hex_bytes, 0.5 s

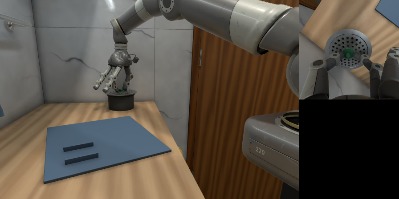R -140 156 924, -4 100 3, -62 0 -78, 28, tips 0 -27 176, 30 120 162, 0 24 178, -30 123 159. Base. Camera 262, 0 23 97, 100 0 0

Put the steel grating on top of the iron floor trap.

8BE83B49C8008008008918007467FC8008157EE8008DD8018008097F4800800800
